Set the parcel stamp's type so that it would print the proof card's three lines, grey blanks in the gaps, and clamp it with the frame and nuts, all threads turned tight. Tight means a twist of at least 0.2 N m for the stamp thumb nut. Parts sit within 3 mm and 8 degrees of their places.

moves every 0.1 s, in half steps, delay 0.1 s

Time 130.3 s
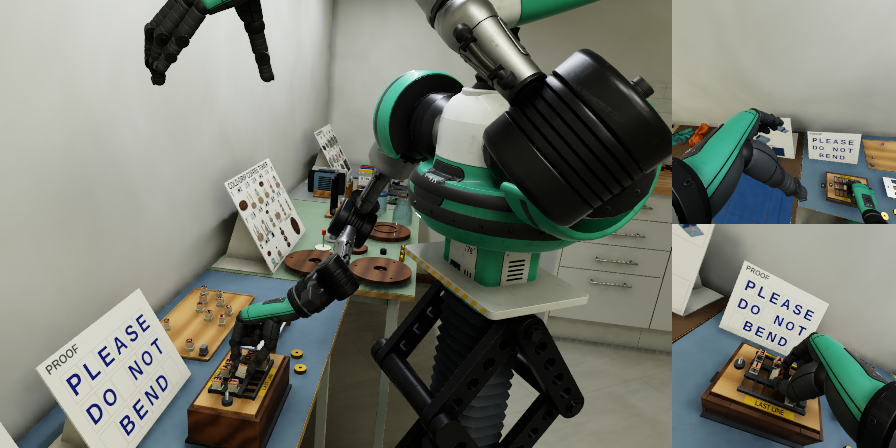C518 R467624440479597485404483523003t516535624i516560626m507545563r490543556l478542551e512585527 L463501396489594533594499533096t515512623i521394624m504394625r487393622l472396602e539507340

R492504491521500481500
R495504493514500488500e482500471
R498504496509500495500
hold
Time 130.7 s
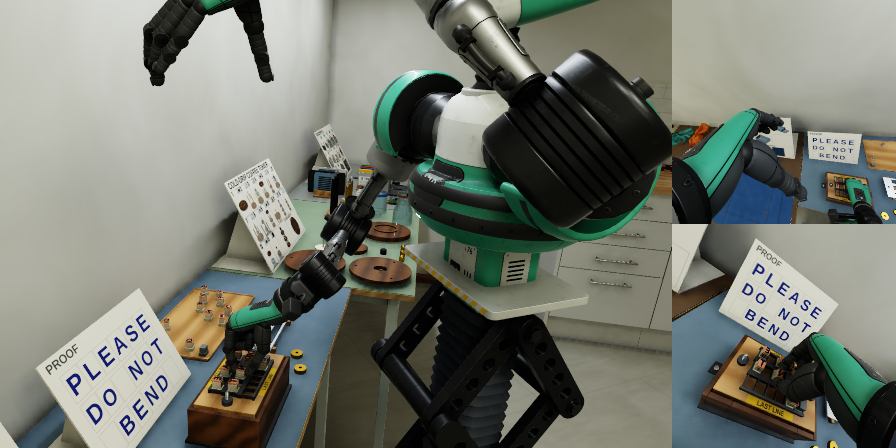C518 R466625439488599496403489521003t516535624i516560626m507545563r490543556l478542551e510586521 L463501396490594533594499533096t515512623i521394624m504394625r487393622l472396602e539507340

R501500498503500500500
hold
R500500500
Rt501509498i501491497
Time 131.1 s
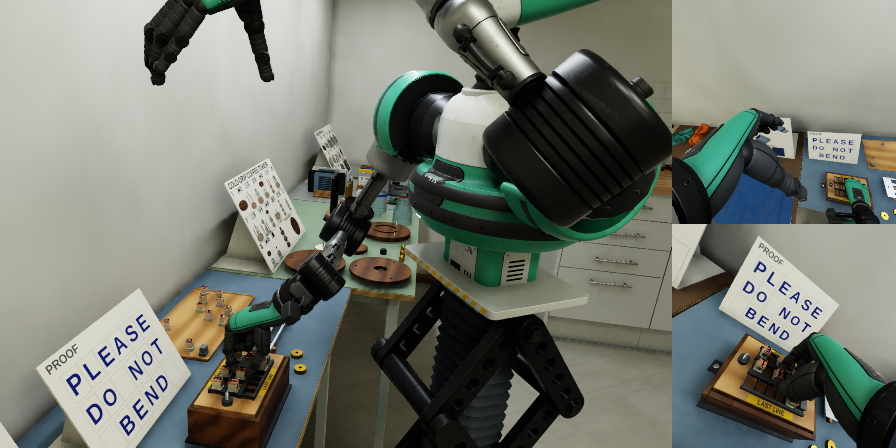C518 R466625439489599498403489521003t516535624i516560626m507545563r490543556l478542551e509586519 L463501396489594533594499533096t515512623i521394624m504394625r487393622l472396602e539507340

Rt500503499i500497499
Rt500499500i500501500
Ri500501500
Rt500498500i500502500
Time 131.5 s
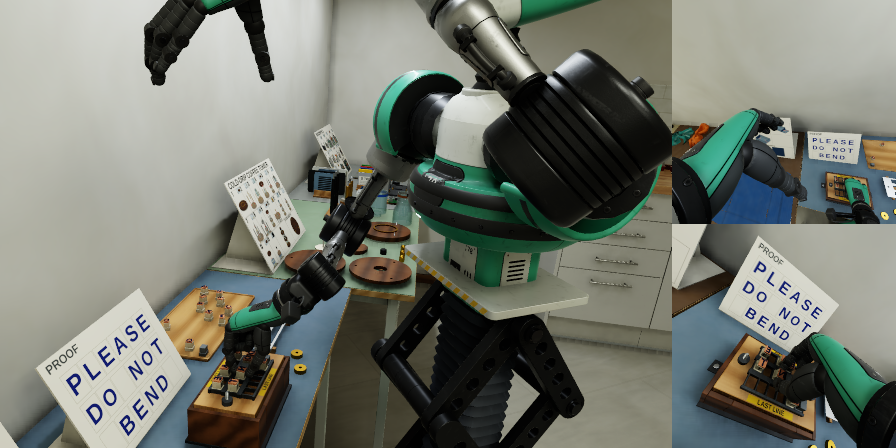C518 R466625439489599498403489521005t515534624i516562626m507545563r490543556l478542551e509586519 L463501396489594533594499533096t515512623i521394624m504394625r487393622l472396602e539507340

Rt500498500i500502500
Rt500496500i500504500
Rt500497500
Ri499504500
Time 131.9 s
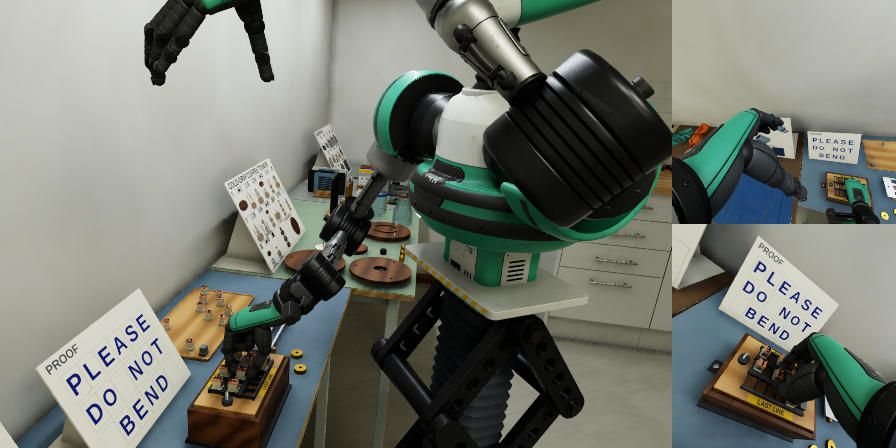C518 R466625439489599498403489521009t515530624i516563625m507545563r490543556l478542551e509586519 L463501396489594533594499533096t515512623i521394624m504394625r487393622l472396602e539507340

Ri499504500
Ri499505500
hold
R500500500
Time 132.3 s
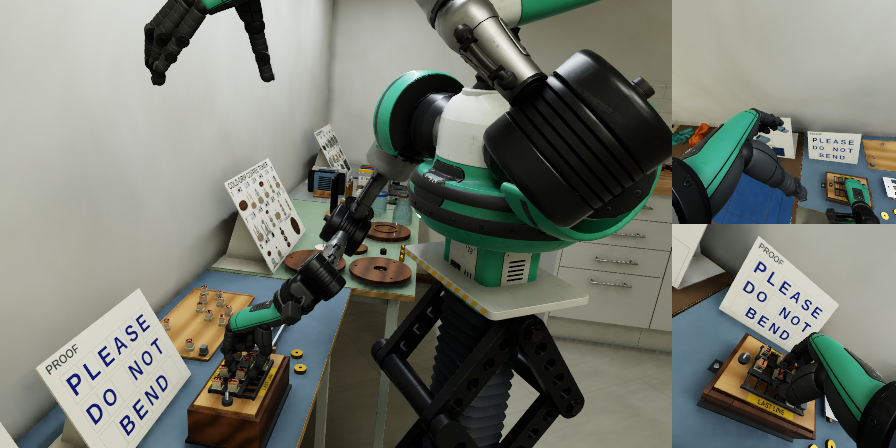C518 R466625439489599498403489521010t515530624i516563625m507545563r490543556l478542551e509586519 L463501396489594533594499533096t515512623i521394624m504394625r487393622l472396602e539507340

R502500501i499506501
R503498500
hold
R500496500i500504501
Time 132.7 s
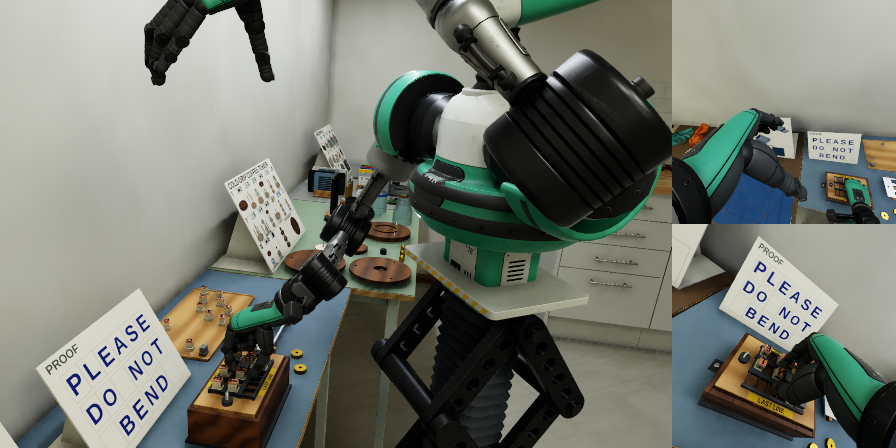C518 R467625439489599498403489521011t515530624i515566625m507545563r490543556l478542551e509586519 L463501396489594533594499533096t515512623i521394624m504394625r487393622l472396602e539507340

R500486500
R499474504i500502501
R495462519500504497500
R492456542501510496500i500497500m500499504r500500503l501498502
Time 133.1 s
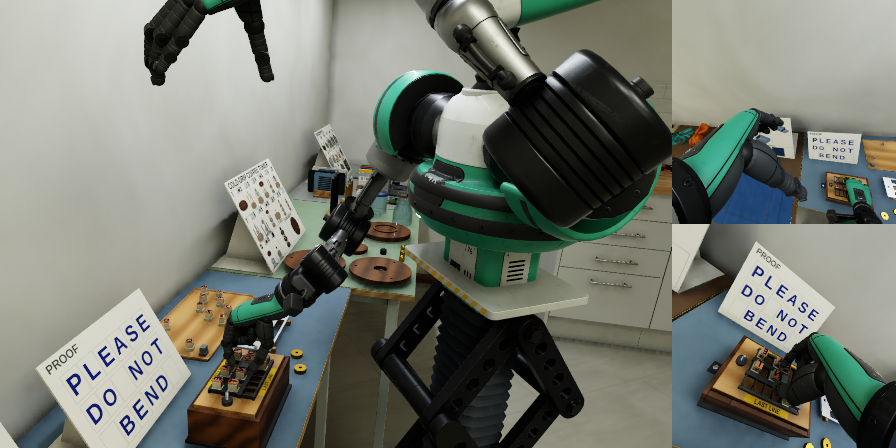C518 R467621440489599498403490521013t515530624i515569626m507545563r490543556l478542551e509586519 L463501396489594533594499533096t515512623i521394624m504394625r487393622l472396602e539507340

R485454570503516492500i500496499m500499506r500499503l500499503
R476460594506520492500i500496499m500499504r500498507l501498505e493480553
R467474609506516489500m500498505r500499504l500499503e495470573
R459490616505508491500m500498504r500499503e504460588
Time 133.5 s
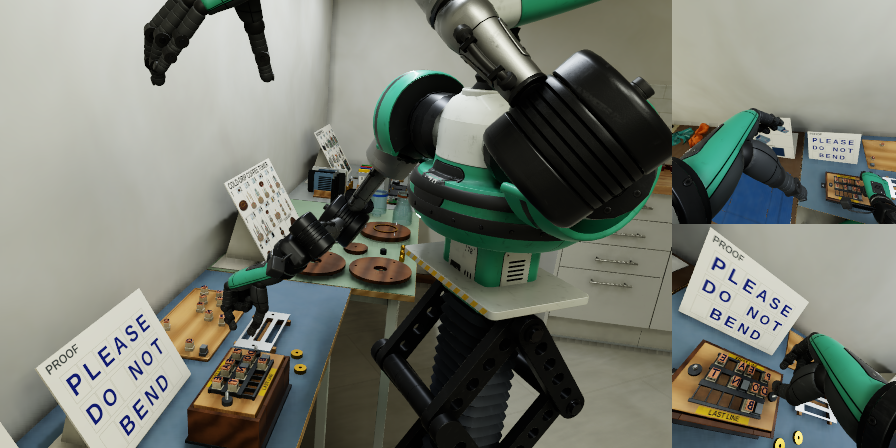C518 R463612456494600501406494533010t515530624i515565626m507544568r490541561l478540555e508583527 L463501396489594533594499533096t515512623i521394624m504394625r487393622l472396602e539507340

R455508615503500492500r500500502l500500502e514450601
R453522613501492493500m500500502e519436605
R454530612499486494500r500500502e523424603
R454534609500482497500m500501502r500500502l500500502e522412594
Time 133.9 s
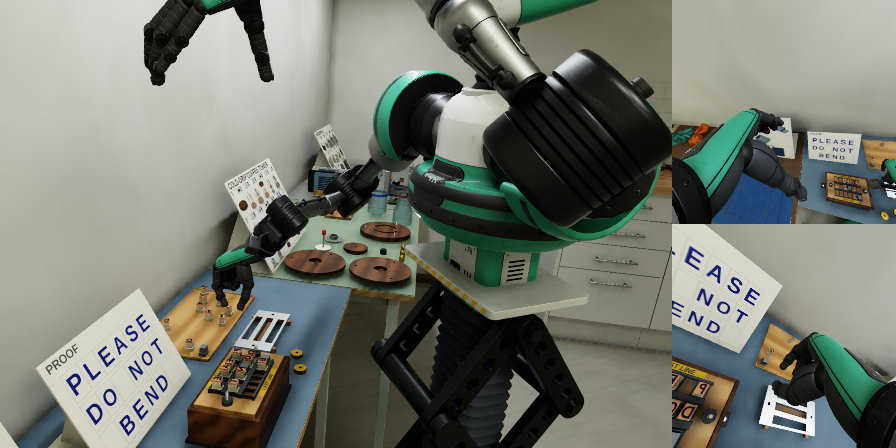C518 R453615481501600503405500530009t515530624i515565625m507542572r490541564l478540557e510572548 L463501396489594533594499533096t515512623i521394624m504394625r487393622l472396602e539507339

R457536609498482499500e516402582
R458538610498482499500r500500502e512396568
R461538610497482500500m499501501l501500501e504394552
R463534611497482500500l501499501
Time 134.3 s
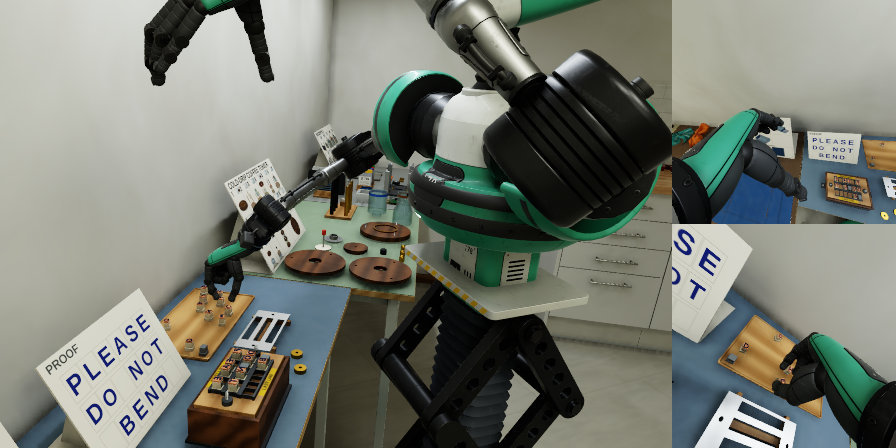C518 R444623505502600502401502517009t515530624i515565625m507543573r490541566l478540559e514552566 L463501396489594533594499533096t515512623i521394624m504394625r487393622l472396602e539507339

R467536612497484500500
R469534613499486502500
R472532608499488502500
R477528599499490502500
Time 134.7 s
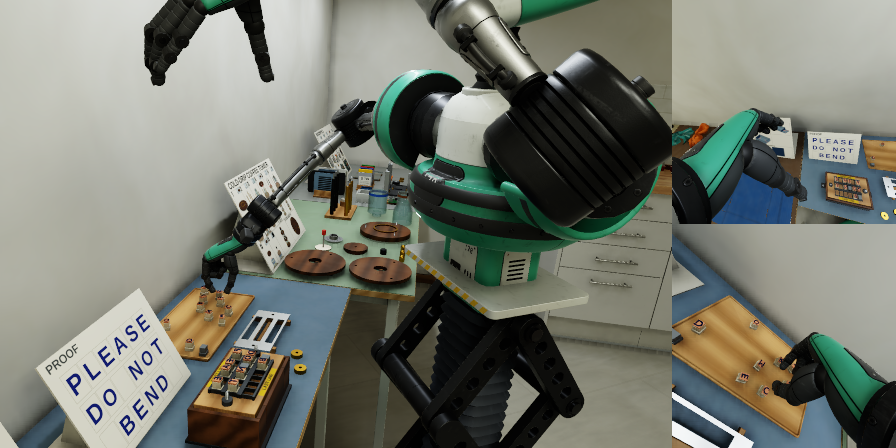C518 R437631530502600501400502505010t515530624i515565625m506543574r490540566l479539560e513532572 L463501396489594533594499533096t515512623i521394624m504394625r487393622l472396602e540507339

R482522583499492502500
R486516566
R491512544502498501500
R493506525
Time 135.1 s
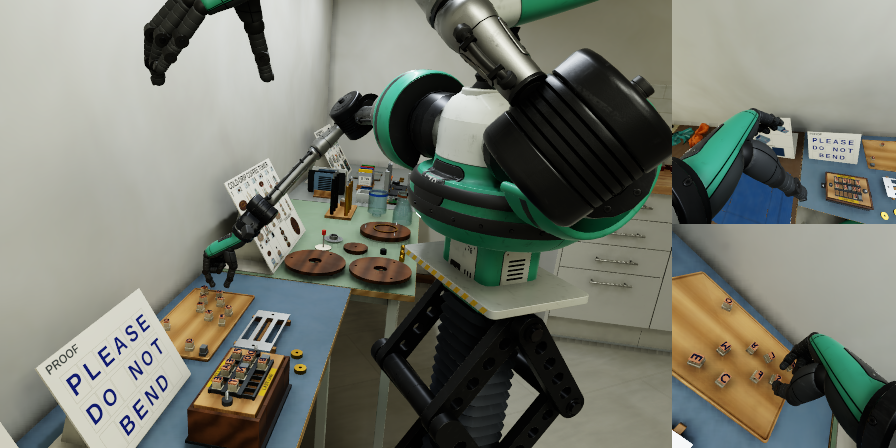C518 R434636547502600500400502501010t515530624i515565625m506543574r490540566l479539560e512527572 L463501396489594533594499533096t515512623i521394624m504394625r487393622l472396602e539507339

R496502512
R498500503
hold
hold
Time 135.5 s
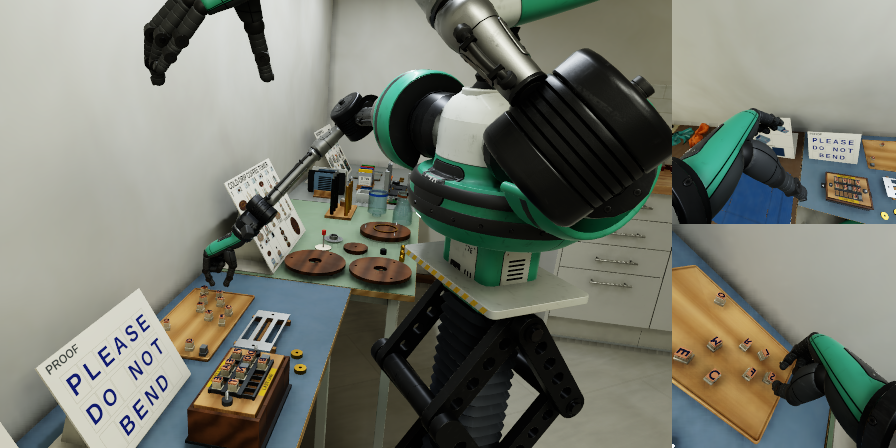C518 R433636549501600501400501500010t515530624i515565625m506543574r490540566l479539560e512528572 L463501396489594533594499533096t515512623i521394624m504394625r487393622l472396602e539507339

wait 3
R500508497
R499516494500498500500
R499522494
R500524497
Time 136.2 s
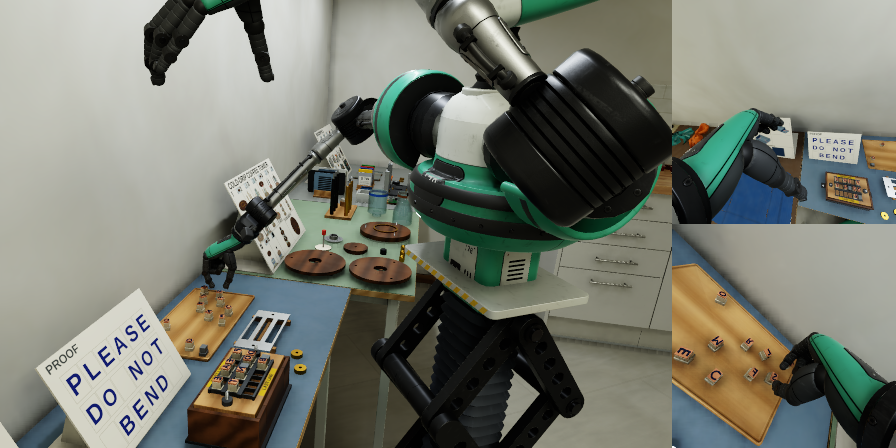C518 R433638549502600501400502500010t515530624i515565625m506543574r490540566l479539560e513531572 L463501396489594533594499533096t515512623i521394624m504394625r487393622l472396602e539507339

R500520500
R500512500t500502500i500497500
R500506500t500505500i500495500
Ri500495500
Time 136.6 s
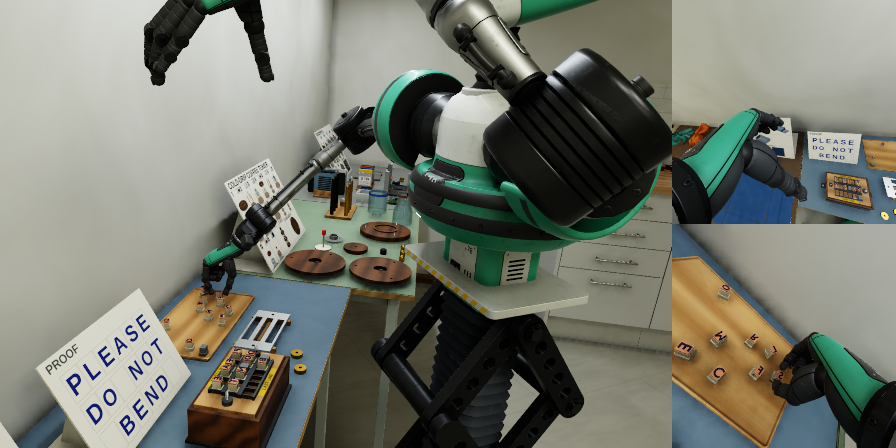C518 R433642548502600501400502499009t515530624i515564625m506543574r490540566l479539560e514537572 L463501396489594533594499533096t515512623i521394624m504394625r487393622l472396602e539507339

Rt500504500i501494500
Rt500501500i500498500
Rt500505498i501494498m500500499r500500499l500500499
Rt501510497i501491497m500500497r500500497l500500497
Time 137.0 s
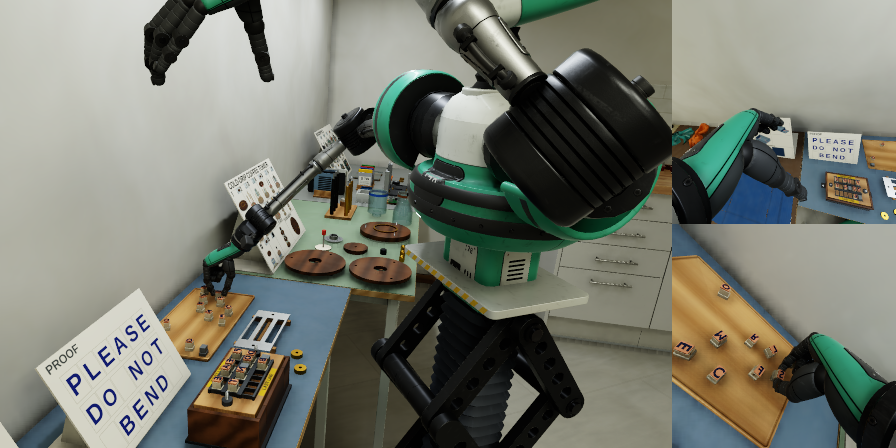C518 R433643548501600501400501499004t515533625i516560626m506543574r490540566l479539560e515537572 L463501396489594533594499533096t515512623i521394624m504394625r487393622l472396602e539507339

Rt501512496i502489496l501500497
R500496500m500500497r500500497
R500484500t501512496i502489496m500500497r500500497l501501497
R501470496m500500497
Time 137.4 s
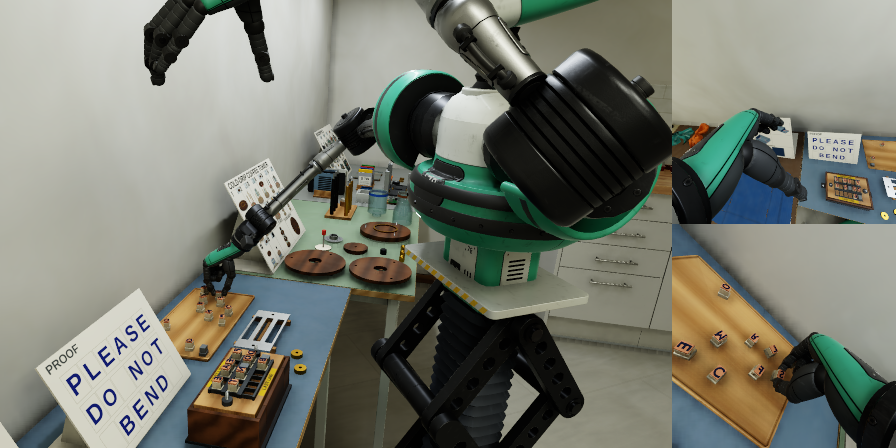C518 R433643548502600501400502499002t515534624i516559625m506544571r490540563l479539557e514537572 L463501396490594533594499533096t515512623i521394624m504394625r487393622l472396602e539507339

R501460480500504500500m500500497r500500497l500500498
R503456461498508499500t501511497m500500497r499500497l500500498
R503458428495514496500
R504460401495520496500m500500497r500501497l500501498
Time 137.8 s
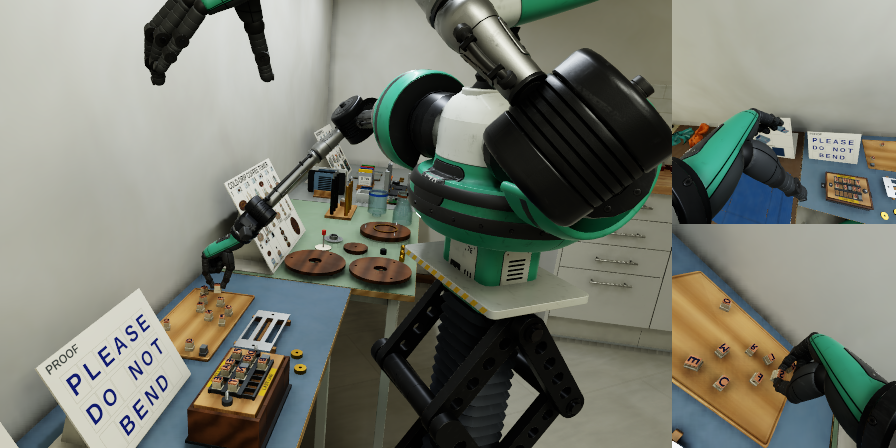C518 R433635544502600500400501502002t515534624i516559625m506544567r490540560l479539554e512529572 L463501396489594533594499533096t515512623i521394624m504394625r487393622l472396602e539507339

R507462385495522496500
R508460381494520495500m500500497r500501498
R509460379492518494500m500501498r499501499l500501499
R509460379492516494500
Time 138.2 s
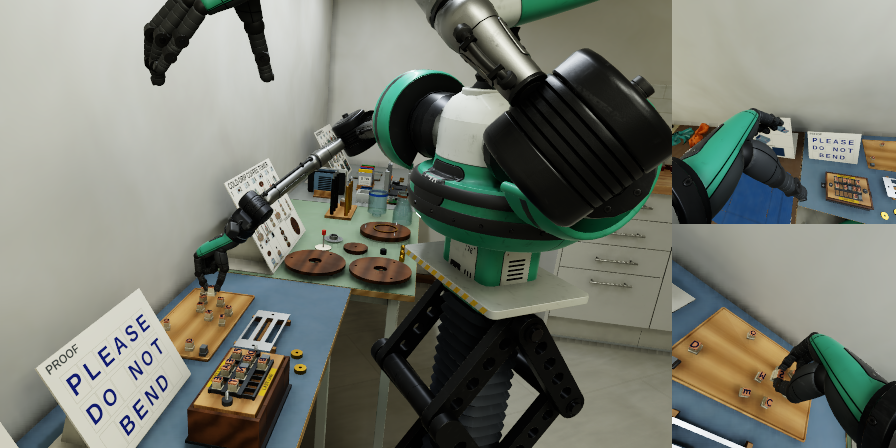C518 R434627520504600496402505518003t515534624i516559625m506544564r490541557l479540552e514541570 L463501396490594533594499533096t515512623i521394624m504394625r487393622l472396602e539507339

R512460379492514494500
R515460379492512494500r500501499l500501499
R519462380492508494500
R521462381492506494500
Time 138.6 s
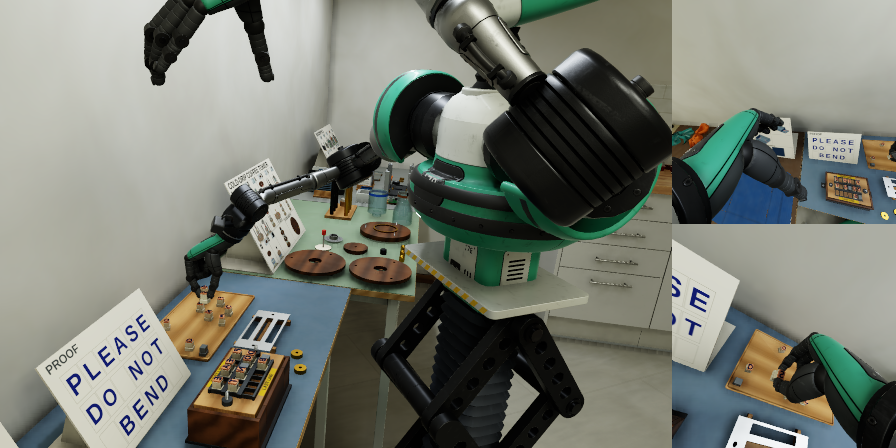C518 R436618494507599489404510528003t515534624i516559625m506545563r490542556l478541551e510560559 L463501396490594533594499533096t515512623i521394624m504394625r487393622l472396602e539507340

R523462381489504494500e461548423
R528466382488500493500
R537474383487494494500
R544486387485492496500
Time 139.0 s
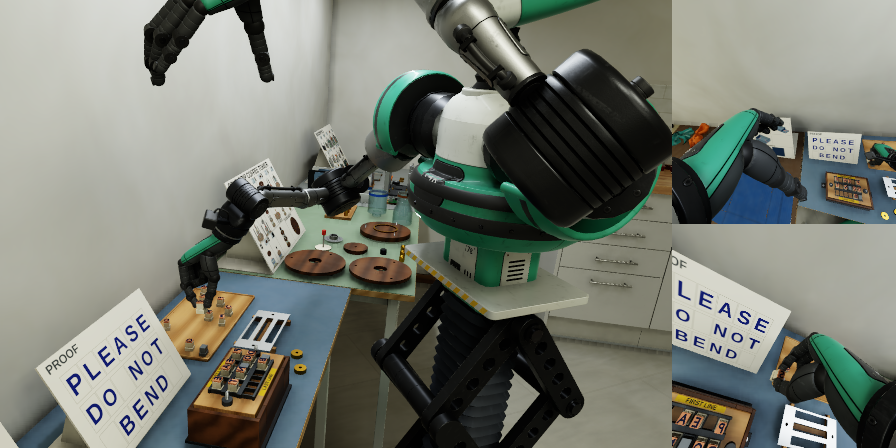C518 R442610467511598482406516530003t515534624i516559625m506545563r490542556l478542551e502572542 L463501396490594533594499534096t515512623i521394624m504394625r487393622l472396602e539507340

R551506397485488496500
R554524413485486496500t502512497r500501500
R547538435488488498500
R533542455492490501500e514514488
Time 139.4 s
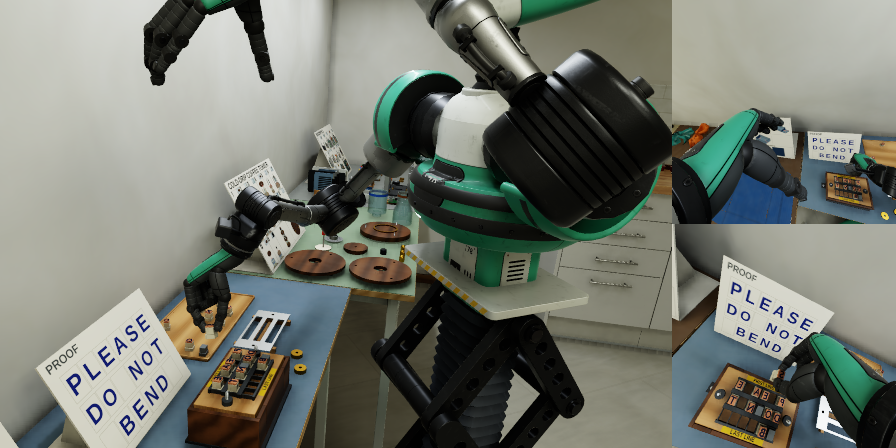C518 R452610445516595473404522520003t515534624i516559625m506545563r490543556l478542551e502579529 L463501396489594533594499533096t515512623i521394624m504394625r487393622l472396602e539507340

R518534474e507506495
R507524488
R501512496
R501504498
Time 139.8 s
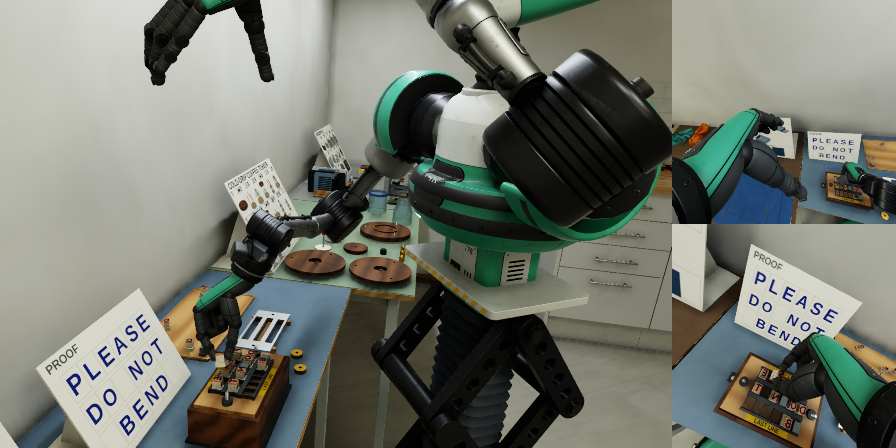C518 R457618438517594471404522515003t516534625i516559625m506545563r490543556l478542551e504581527 L463501396489594533594499533096t515512623i521394624m504394625r487393622l472396602e539507340

hold
R500500500
hold
R500500500
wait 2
R500510500501502498500
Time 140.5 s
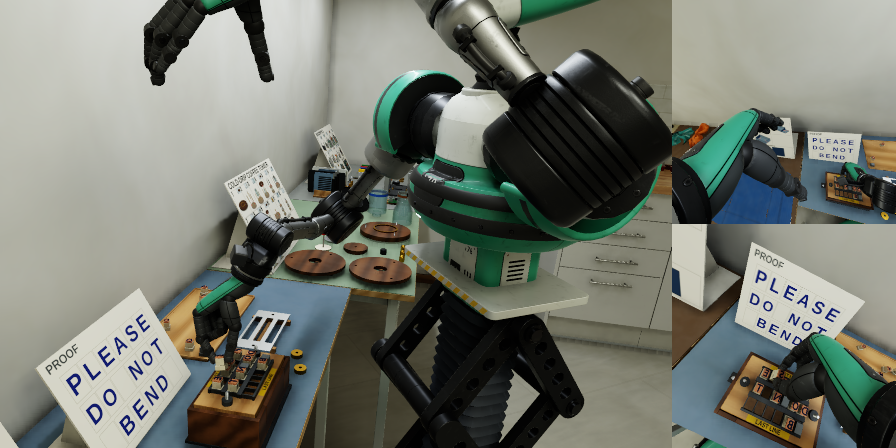C518 R457618437517594470404522515003t516534625i516559625m506545563r490543556l478542551e504581527 L463501396489594533594499533096t515512623i521394624m504394625r487393622l472396602e539507340

R500520500501504498500
R500520500
R500518500
R500514500
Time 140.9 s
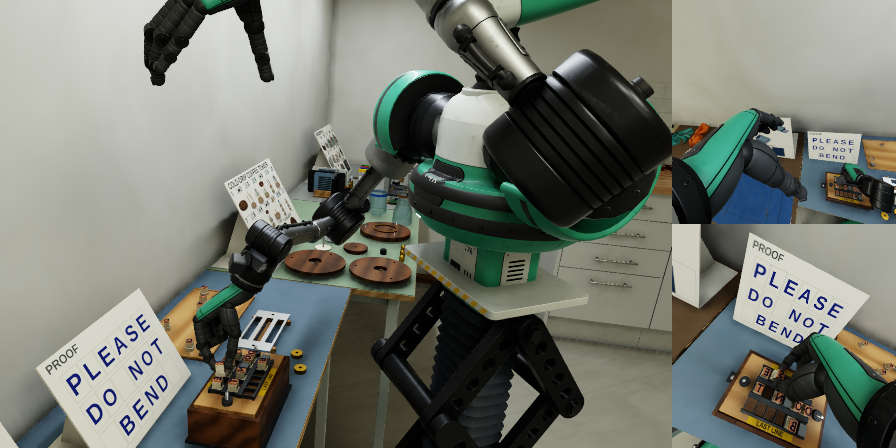C518 R457622437517594471404523517003t516534625i516559625m506545563r490543556l478542551e505582526 L463501396489594533594499533096t515512623i521394624m504394625r487393622l472396602e539507340

R500510500
R498504503
R495502506503500502500
R499500502515500504500
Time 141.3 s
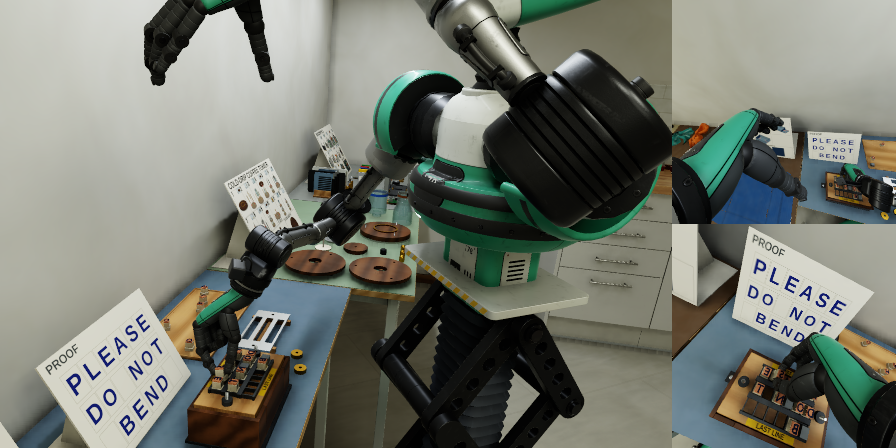C518 R457624438517594471404522517003t516534625i516559625m506545563r490543556l478542551e506582526 L463501396489594533594499533096t515512623i521394624m504394625r487393622l472396602e539507340

R502502494527500508500
R502504488528500512500
R503506490526500513500
R503506492520500511500
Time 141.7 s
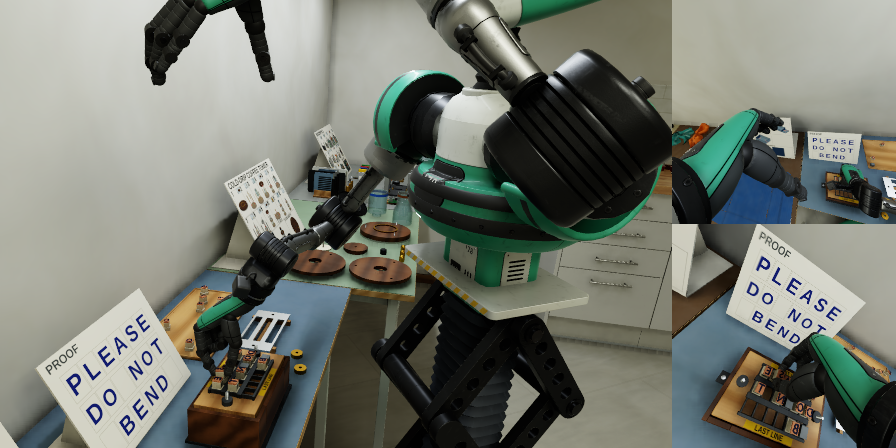C518 R457625437510599487403513519003t516534625i516559625m506545563r490543556l478542551e503582520 L463501396489594533594499533096t515512623i521394624m504394625r487393622l472396602e539507340

R502504494513500510500
hold
R500502500
R500502500500500500500
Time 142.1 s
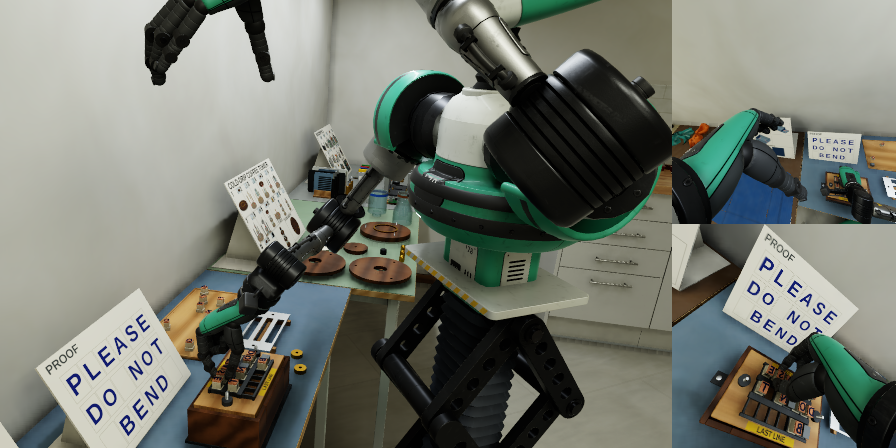C518 R457625436505600495402506520003t516534625i516559625m506545563r490543556l478542551e502583516 L463501396489594533594499533096t515512623i521394624m504394625r487393622l472396602e539507340

hold
Rt502509497i501493498
Rt500503499i500498499
Rt500499500i500501500
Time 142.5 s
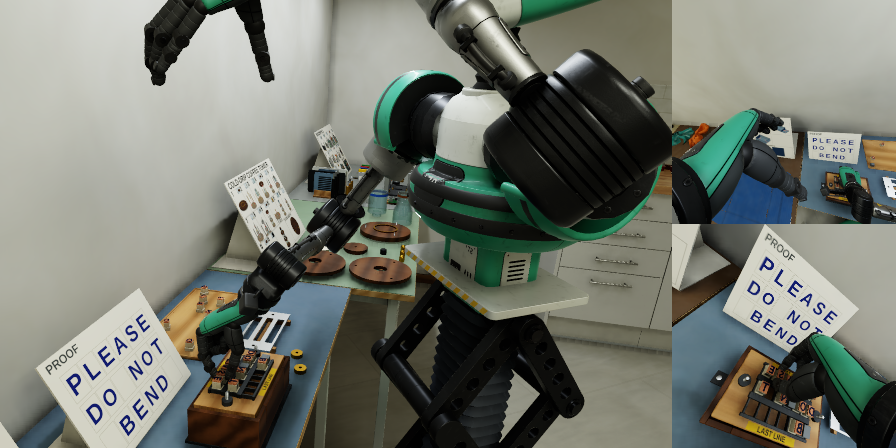C518 R458625436505600495402506520004t516533625i516559625m506545563r490543556l478542551e502583516 L463501396489594533594499533096t515512623i521394624m504394625r487393622l472396602e539507340

Rt500499500i500501500
Rt500499500i500502500
Rt500498500i499503500
Rt500497500
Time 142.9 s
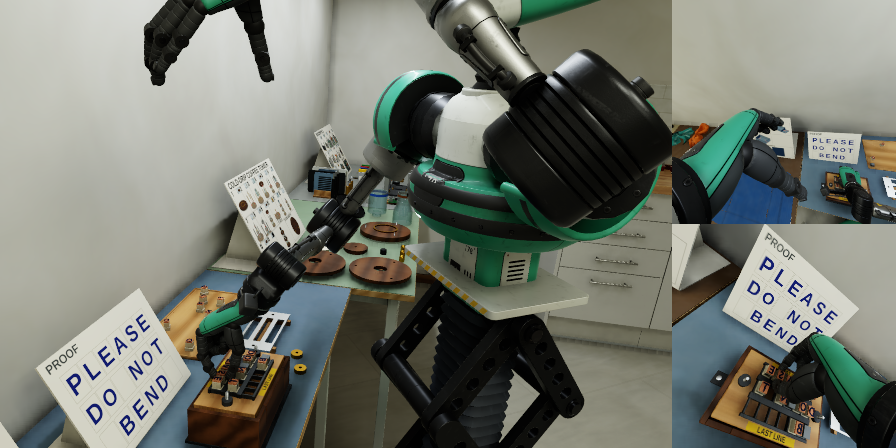C518 R457626436505600495402506520007t516531625i516561625m506545563r490543556l478542551e502583516 L463501396489594533594499533096t515512623i521394624m504394625r487393622l472396602e539507340

Ri500501500
Ri500501500m500499503r500498502l500499502
Rm500498504r500497504l500499503
Rm500499507r500498507l501498506
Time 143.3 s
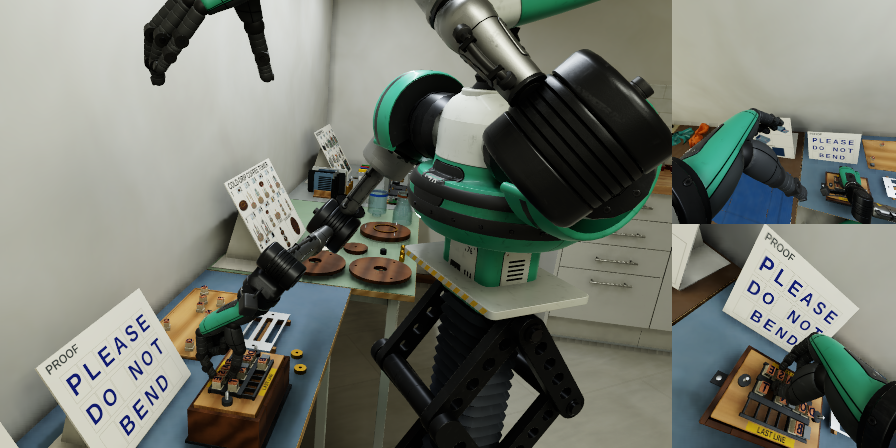C518 R457626436505600495402506520010t515529625i516563625m506544565r490542557l478541552e502583516 L463501396489594533594499533096t515512623i521394624m504394625r487393622l472396602e539507340

Rt500500499m500500505l501499503
Rm500500503r500500503
R500498500m500500502r500500502l500500502
Ri499500500m500500502r500500502
R500498500m500500502r500500502
R500494500m500500502r500500502l500500502
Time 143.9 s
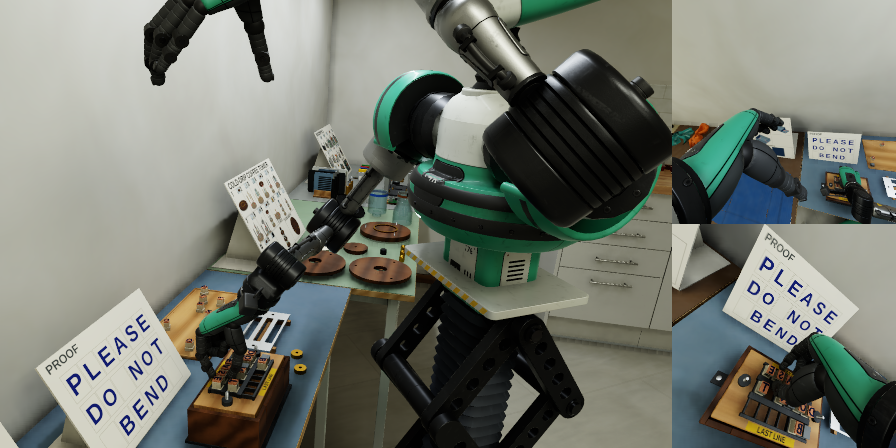C518 R457625436505600495402506520010t515529624i515564625m506543571r490540564l478540557e502583516 L463501396489594533594499533096t515512623i521394624m504394625r487393622l472396602e539507340

R500484500m500500502
R499474502500498500500
R492466514500488503500m500501502l501499501
R482466529499474507500m500501501
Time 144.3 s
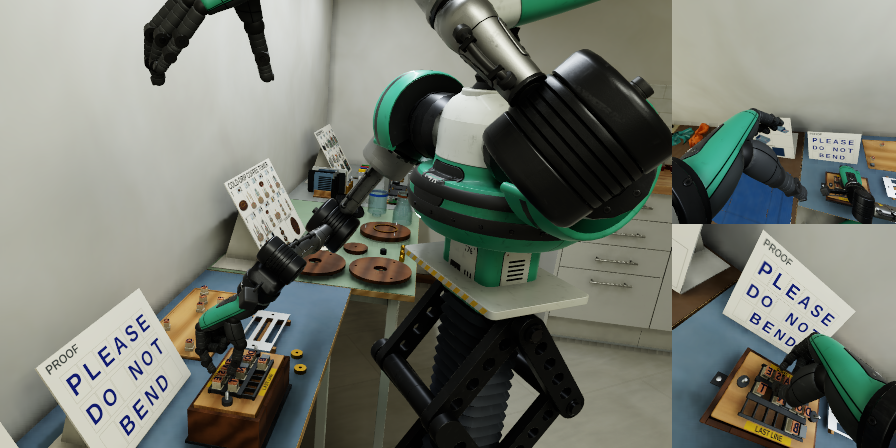C518 R457622436505600495402505520010t515529624i515564625m506543573r490540566l478540559e502582516 L463501396489594533594499533096t515512623i521394624m504394625r487393622l472396602e539507340

R470476550500458510500e486462588
R459490567498448512500e490446615
R453496575499442514500
R453500578499440514500
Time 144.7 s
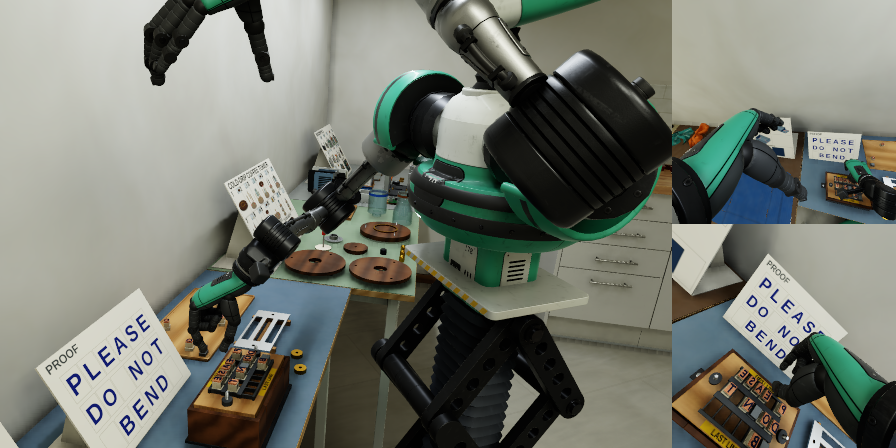C518 R451617446499600496400499491010t515529624i515564625m506544574r490540566l479539560e499575533 L463501396489594533594499533096t515512623i521394624m504394625r487393622l472396602e539507339

R453504575502438514500
R453510575503438515500
R453516575503440515500
R454520574504442514500
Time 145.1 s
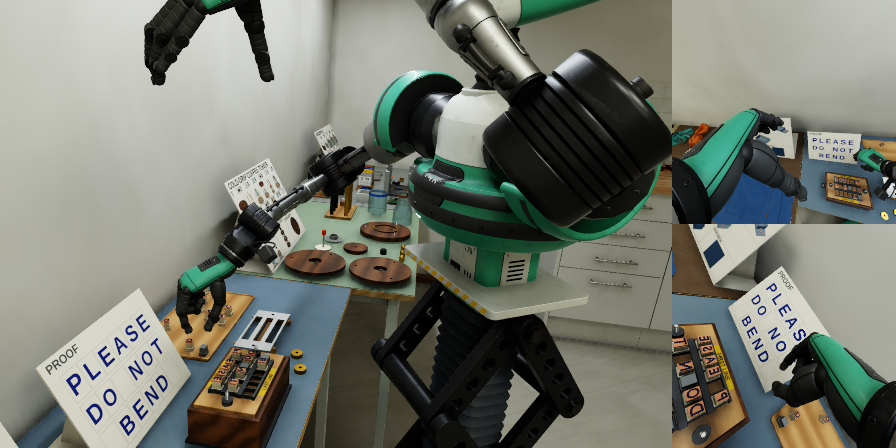C518 R441619462491600495415490448010t515529624i515564625m506544574r490540566l479539560e501559554 L463501396489594533594499533096t515512623i521394624m504394625r487393622l472396602e539507340

R457518563504450514500
R463518553504458511500e486452512
R470520548505462509500
R469518545505466509500
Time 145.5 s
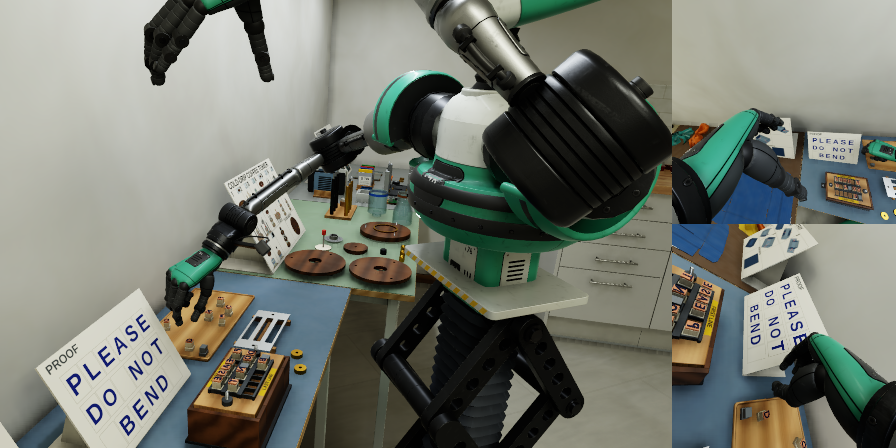C518 R432623476485599494442486420010t515529624i515564625m506544574r490540566l479539560e499546560 L463501396489594533594499533096t515512623i521394624m504394625r487393622l472396602e539507339

R472518544505468509500
R472516542507466511500
R471520546510462510500e503532490
R465526557511452512500
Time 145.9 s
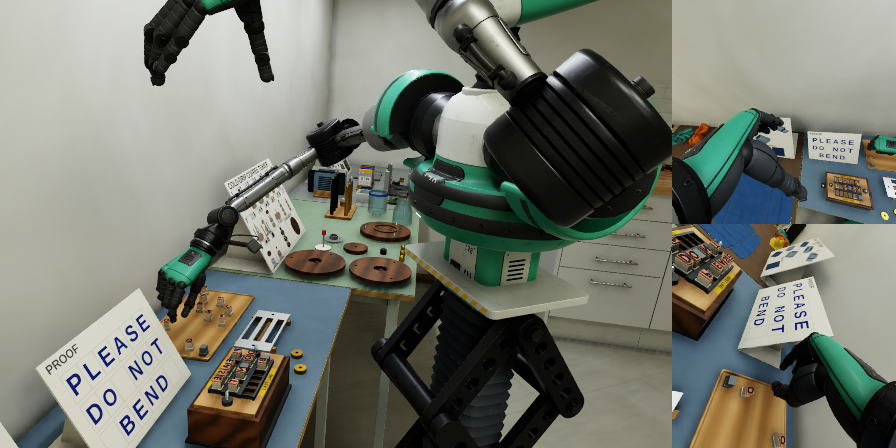C518 R425627487479598494469487406010t515529624i515564625m506544574r490540566l479539560e498546559 L463501396489594533594499533096t515512623i521394624m504394625r487393622l472396602e539507339

R460530566512444514500
R459526564513444516500
R464526558514452514500
R470520548511460512500
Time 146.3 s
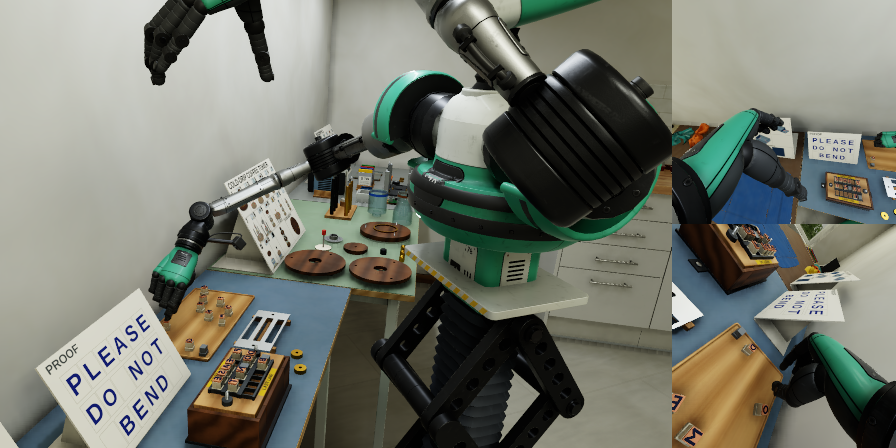C518 R417633499474596492504493400010t515529624i515564625m506544574r490540566l479539560e496553554 L463501396489594533594499534096t515512623i521394624m504394625r487393622l472396602e539507340

R477516535508470509500
R486510524506484505500
R492506514506494502500
R497502508
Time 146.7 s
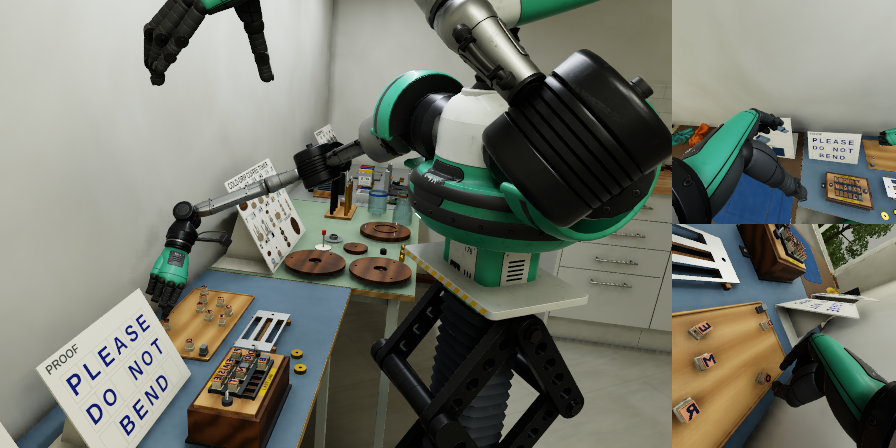C518 R412636507470595491526499403010t515529624i515564625m506544574r490540566l479539560e491556546 L463501396489594533594499533096t515512623i521394624m504394625r487393622l472396602e539507340

R499502504502498501500
hold
hold
R500498500
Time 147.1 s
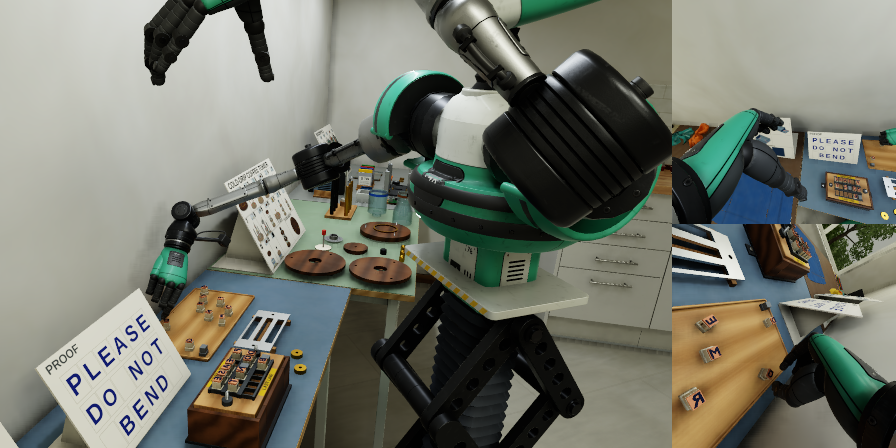C518 R411637508469595492528501404010t515529624i515564625m506544574r490540566l479539560e490556545 L463501396489594533594499533096t515512623i521394624m504394625r487393622l472396602e539507340

hold
hold
R503508500498498499500
R506516499
R506522499500498500500
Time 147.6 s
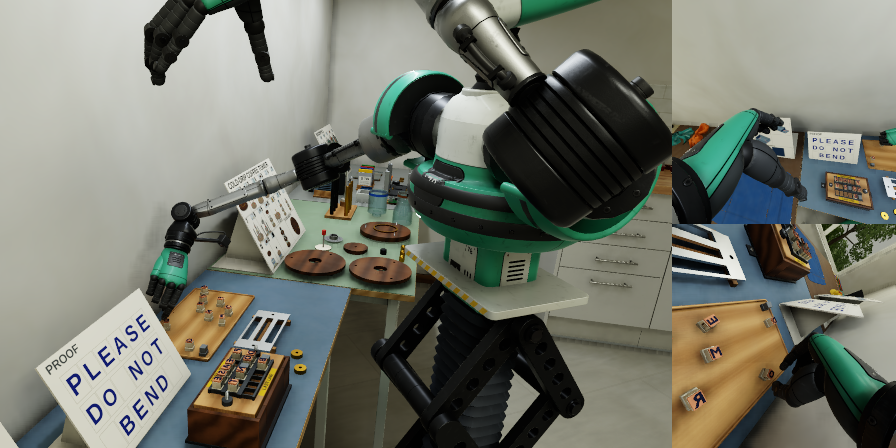C518 R412638508470595491528500404010t515529624i515564625m506544574r490540566l479539560e490557544 L463501396489594533594499533096t515512623i521394624m504394625r487393622l472396602e539507340

R503524500
R502520501
R500512500t499501500i500497500
R500506500t500504500i501495500
